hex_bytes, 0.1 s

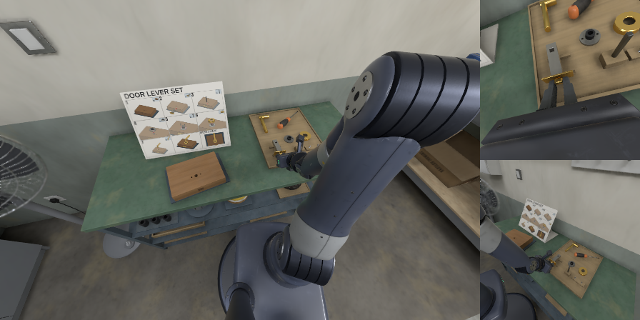R 189 594 436, -16 70 70, 98 0 22, 15. Camera 1443, 0 82 57, 100 0 0

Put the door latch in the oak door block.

7CC70275B7DE792804FEF
